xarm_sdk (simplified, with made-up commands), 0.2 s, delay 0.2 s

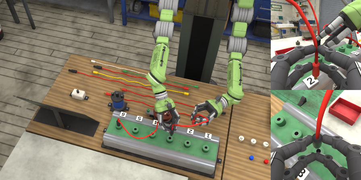R 784 -17 992, 54 46 -70, 64 -77 0, 12, tips 18 -11 146, 18 17 146, -18 4 146, -18 -6 145. L 701 84 995, 76 -65 0, -65 -76 1, 1, tips 19 9 145, 18 -8 145, -18 -11 146, -18 13 146. Base. Camera 1533 69 2252, -58 -20 -79, -29 96 -2
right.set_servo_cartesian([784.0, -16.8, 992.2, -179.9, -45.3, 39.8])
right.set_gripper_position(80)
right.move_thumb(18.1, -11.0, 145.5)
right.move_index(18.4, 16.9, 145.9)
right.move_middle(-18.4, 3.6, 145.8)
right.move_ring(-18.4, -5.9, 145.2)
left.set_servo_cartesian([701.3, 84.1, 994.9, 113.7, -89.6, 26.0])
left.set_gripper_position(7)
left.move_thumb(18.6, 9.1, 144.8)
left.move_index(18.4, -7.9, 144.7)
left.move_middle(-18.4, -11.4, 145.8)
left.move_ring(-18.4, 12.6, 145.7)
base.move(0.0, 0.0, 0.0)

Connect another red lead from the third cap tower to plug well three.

right.set_servo_cartesian([782.7, -20.4, 981.1, -180.4, -45.5, 39.7])
right.set_gripper_position(0)
right.move_thumb(18.1, 10.3, 134.4)
right.move_index(18.4, -15.4, 129.6)
right.move_middle(-18.4, -26.6, 125.7)
right.move_ring(-18.4, 23.4, 126.9)
left.set_servo_cartesian([701.4, 84.0, 994.9, 116.7, -89.6, 23.0])
left.set_gripper_position(0)
left.move_thumb(18.6, -17.9, 127.8)
left.move_index(18.4, 30.8, 116.8)
left.move_middle(-18.4, 30.6, 115.9)
left.move_ring(-18.4, -29.4, 116.7)
